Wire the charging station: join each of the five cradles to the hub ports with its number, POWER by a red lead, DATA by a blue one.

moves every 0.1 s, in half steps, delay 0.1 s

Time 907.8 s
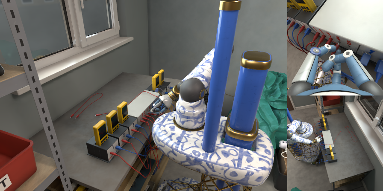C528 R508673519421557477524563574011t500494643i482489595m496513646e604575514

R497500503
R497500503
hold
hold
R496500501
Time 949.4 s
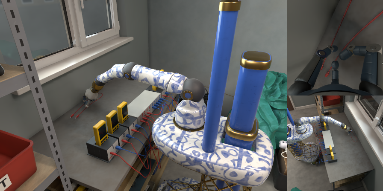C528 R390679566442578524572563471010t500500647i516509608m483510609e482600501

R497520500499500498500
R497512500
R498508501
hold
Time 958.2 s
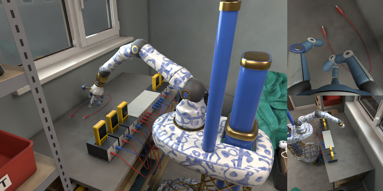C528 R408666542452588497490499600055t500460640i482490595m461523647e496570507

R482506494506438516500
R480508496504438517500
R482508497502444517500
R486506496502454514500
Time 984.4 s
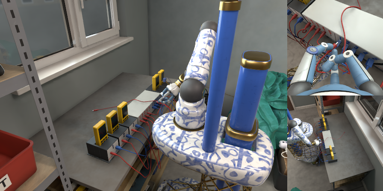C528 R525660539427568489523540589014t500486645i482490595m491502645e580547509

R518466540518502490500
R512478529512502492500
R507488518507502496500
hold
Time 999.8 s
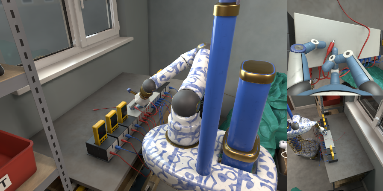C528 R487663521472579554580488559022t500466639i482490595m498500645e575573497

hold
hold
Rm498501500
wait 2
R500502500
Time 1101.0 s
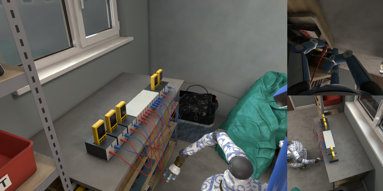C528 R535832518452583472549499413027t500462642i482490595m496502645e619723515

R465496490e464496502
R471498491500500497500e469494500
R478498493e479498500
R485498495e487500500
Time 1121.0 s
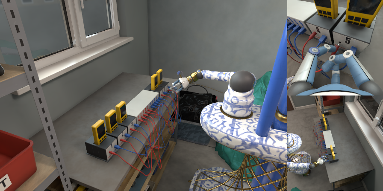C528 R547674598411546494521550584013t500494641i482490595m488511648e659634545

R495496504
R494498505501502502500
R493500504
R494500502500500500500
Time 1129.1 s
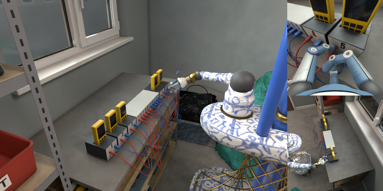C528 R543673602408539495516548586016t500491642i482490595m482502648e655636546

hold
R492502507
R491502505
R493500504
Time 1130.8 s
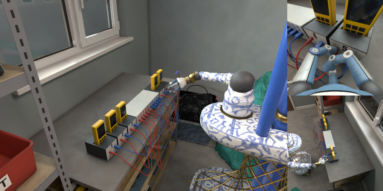C528 R542673601408539495515548586009t500497638i482490595m487494644e655636546

Rt500488501m512489490
Rt500491500m512490490
Rt500499500m511491490
Rt500505501
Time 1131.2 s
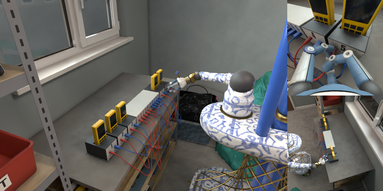C528 R542673602408539495516548586020t500487637i482490595m488483640e655636546

Rt500506502
hold
Rt500502502
hold
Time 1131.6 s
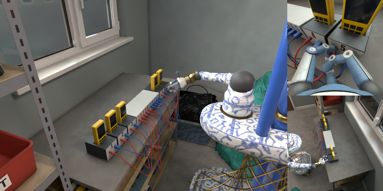C528 R542673602408539495516548586018t500491640i482490595m488482640e655636546

hold
hold
R503500497
R507500496
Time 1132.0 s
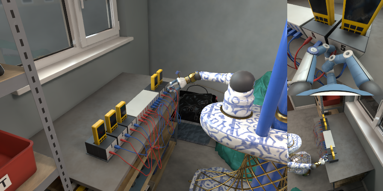C528 R542673602408539495516548586018t500492641i482490595m488482640e655636546

R513500494
R515500490
R516498488
R519498489
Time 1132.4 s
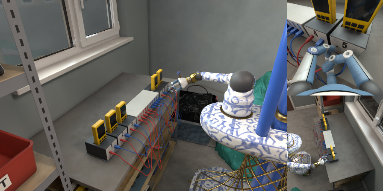C528 R545673600408539495516548586018t500492641i482490595m488482640e658637544

R519500489
R519500489
R518500490
R516500491
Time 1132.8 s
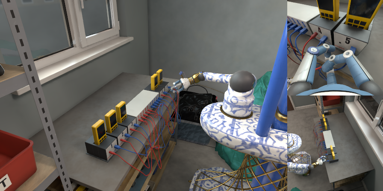C528 R549673597408539495516548586018t500492641i482490595m488482640e662637542

R513500494
R510498494
R505498496
hold
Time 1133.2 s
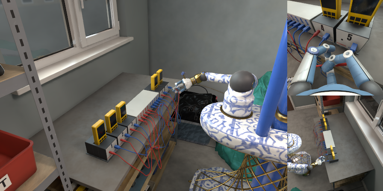C528 R552673596408539495516548586018t500492641i482490595m488482640e664637540

hold
hold
hold
hold
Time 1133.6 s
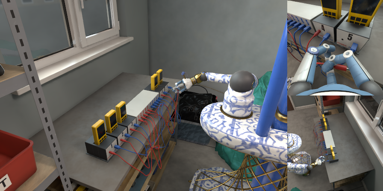C528 R552673596408539495516548586018t500492641i482490595m488482640e664637540

hold
hold
hold
B496501500
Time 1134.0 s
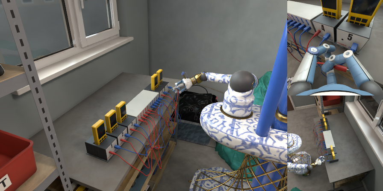C528 R552673596408539495516548586018t500492641i482490595m488482640e664637540

R500500500 B485503500
B471506500
B461508500
B462508500
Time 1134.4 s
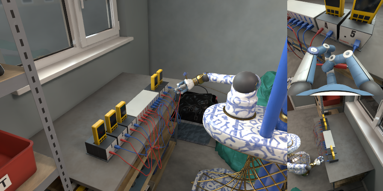C528 R558673591408539495516548586018t500492641i482490595m488482640e673637533

B473506500
B489504500
B499509500
B502520500
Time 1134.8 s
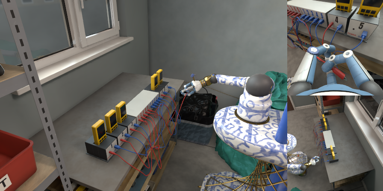C528 R566673584408539495516548586018t500492641i482490595m488482640e677637527

B501533500
B500543500
B501547500
B501547500
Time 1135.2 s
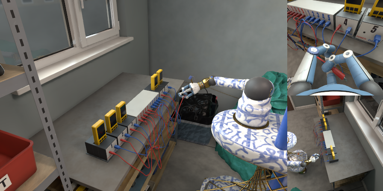C528 R558673571408539495516548586018t500492641i482490595m488482640e669637512

B501542500
B500533500
B500520500
hold
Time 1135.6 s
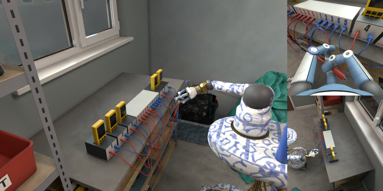C528 R550673556408539495516548586018t500492641i482490595m488482640e662637500

hold
B500500500
hold
hold
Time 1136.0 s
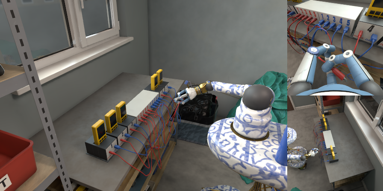C528 R550673555408539495516548586018t500492641i482490595m488482640e662637499

hold
hold
hold
hold
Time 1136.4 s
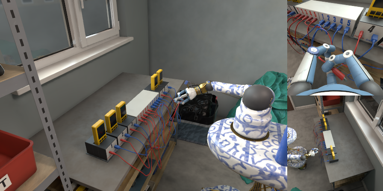C528 R550673555408539495516548586018t500492641i482490595m488482640e662637499

hold
hold
hold
R515504490
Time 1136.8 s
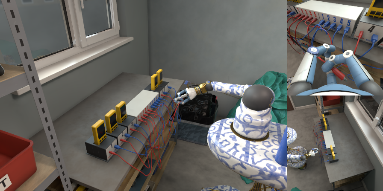C528 R550673555408539495516548586018t500492641i482490595m488482640e662637499

R530510477
R547516465499502498500e545490469
R551524459495504497500e551482464
R541526462489508494500e542484469
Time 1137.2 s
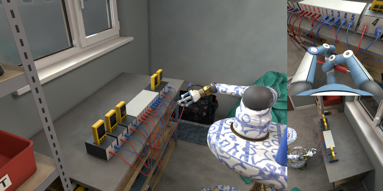C528 R559677548408540497518549585018t500492641i482490595m488482640e671636493

R525524471485512492500e530482480
R516524476484514493500e522480486
R513524475482512492500
R507522478484514490500
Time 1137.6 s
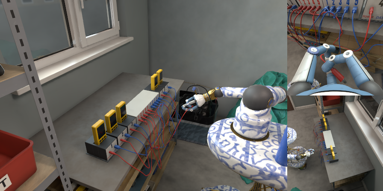C528 R563682542410544500529558576018t500492641i482490595m488482640e676632489

R501520483484514490500
R498518486481514490500e502472509
R497518487481514490500
R497518487484516490500
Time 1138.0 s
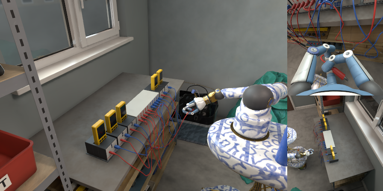C528 R563687539414551504541565564018t500492641i482490595m488482640e677625491

R497520487484516490500
R497518487482514492500
R497518487481514490500
R495518485482516489500
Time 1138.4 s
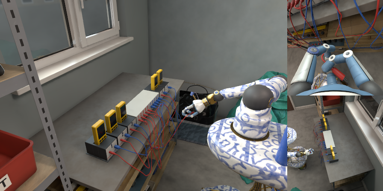C528 R563691536419558507553569550018t500492641i482490595m488482640e675617495

R497520487484516490500
R498520486482514492500
R497518484481514490500
R497518487482516489500
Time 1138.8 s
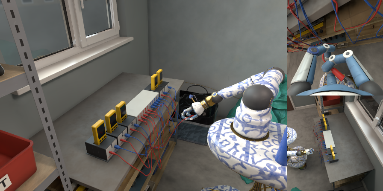C528 R563696533424564508563570533018t500492641i482490595m488482640e669607501

R497518487484516490500
R497518487484514490500
R497520487482514489500
R497520487482516489500
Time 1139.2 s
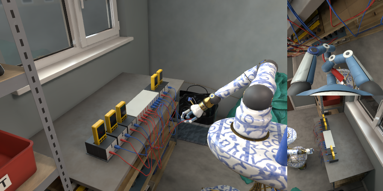C528 R562700531430571508571569517018t500492641i482490595m488482640e661599507

R497518487482516492500
R498518486482514492500
R497518487482514489500
R497520487482514489500
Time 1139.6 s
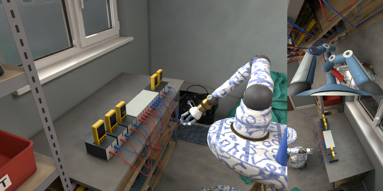C528 R562704528435576506576565499018t500492641i482490595m488482640e652594511

R497520487481516490500
R497518487482516492500
R495520485484514490500
R497520487482514489500
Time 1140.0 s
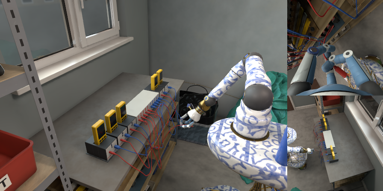C528 R561709525441581503579558482018t500492641i482490595m488482640e643592514

R498518489482516489500
R500518487484516490500
R497520487482516492500
R497520487481514490500
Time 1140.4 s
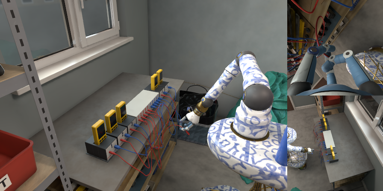C528 R561713522447585498580549465018t500492641i482490595m488482640e636591516

R495518485482514489500
R497518487484516490500e474502507
R497520487481516490500e478512505
R497524484480518489500e481516506
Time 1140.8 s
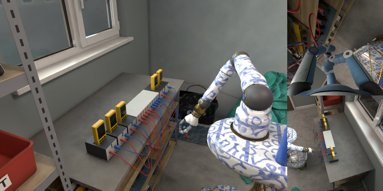C528 R560718519453588492578537450018t500492641i482490595m488482640e629592518

R497524484478520487500e481520506
R497522487480518489500e485520505
R498516491485514492500
R498508494492508497500
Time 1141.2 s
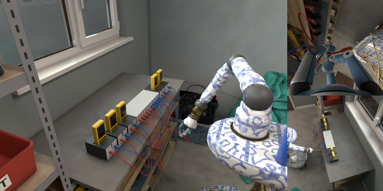C528 R560722516458590485573523436018t500492641i482490595m488482640e626597519

hold
hold
hold
hold
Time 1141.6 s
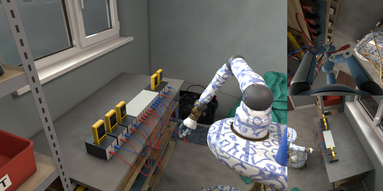C528 R560723516459590485572522435018t500492641i482490595m488482640e626597519

hold
R502500499
R502506499e500506500
R500512500e500514500
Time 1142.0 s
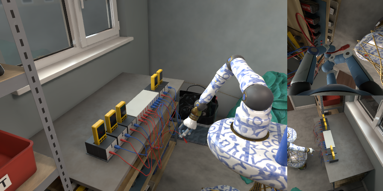C528 R560723516459590485572522435018t500492641i482490595m488482640e626597519

R498520501e500520500
R500526500e500528500
R500534500e500534500
R500540500e500540500
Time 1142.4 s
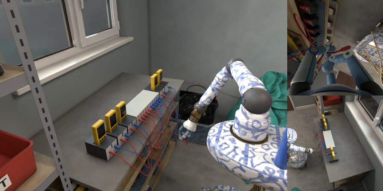C528 R560729516459590485572522435018t500492641i482490595m488482640e626604519

R500546500e500544500
R500550500e500550500
R500550500e500550500
R500548500e500546500
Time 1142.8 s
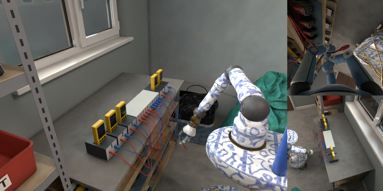C528 R560740516459590485572522435018t500492641i482490595m488482640e626614519

R500546500e500544500
R500544500e500544500
R500542500e500542500
R500542500e500540500
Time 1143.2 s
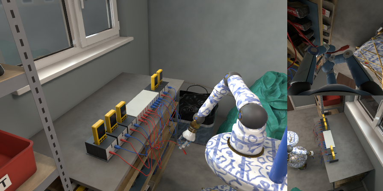C528 R560750516459590485572522435018t500492641i482490595m488482640e626624519

R500540500e500540500
R500536500e500538500
R500536500e500536500
R500538500e500538500
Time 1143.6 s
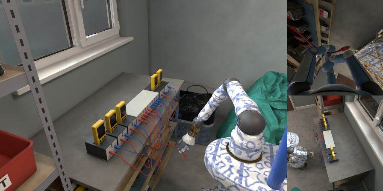C528 R560759516459590485572522435018t500492641i482490595m488482640e626633519

R500538500e500538500
R500538500e500538500
R500500500e500500500
hold
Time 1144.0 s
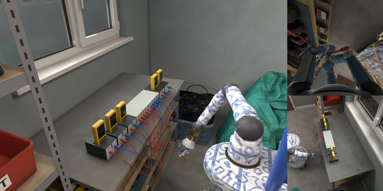C528 R560764516459590485572522435018t500492641i482490595m488482640e626638519

hold
hold
hold
hold
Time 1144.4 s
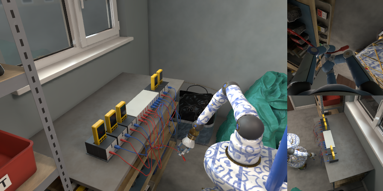C528 R560763516459590485572522435018t500492641i482490595m488482640e626637519

hold
hold
hold
hold
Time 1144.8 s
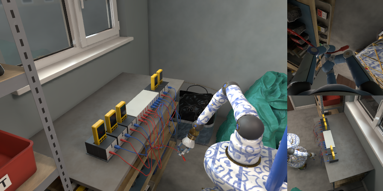C528 R560763516459590485572522435018t500492641i482490595m488482640e626637519

hold
hold
R500502500
R500510500e500510500
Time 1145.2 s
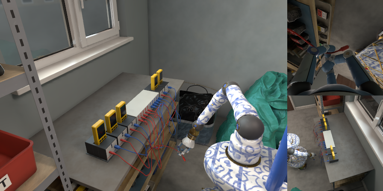C528 R560763516459590485572522435018t500492641i482490595m488482640e626637519

R500520500e500522500
R500530500e500532500
R500540500e500540500
R500550500e500548500
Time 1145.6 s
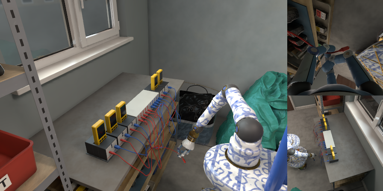C528 R560770516459590485572522435018t500492641i482490595m488482640e626644519

R500554500e500552500
R500550500e500548500
R500546500e500546500
R500544500e500544500
